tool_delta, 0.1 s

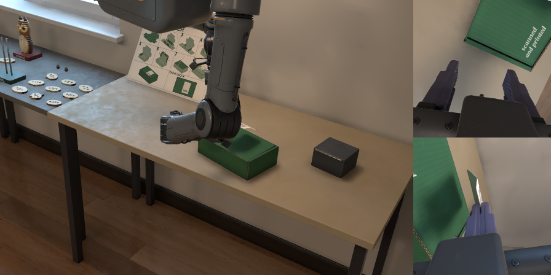R 133 812 1509, 69 26 68, 19 -97 18, 0. L 82 810 1678, 12 99 -12, -51 -4 -86, 64. Base. Camera 973, 2 50 87, 100 -5 0

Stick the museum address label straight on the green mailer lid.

R499494502500500500499 L512504504500499503460
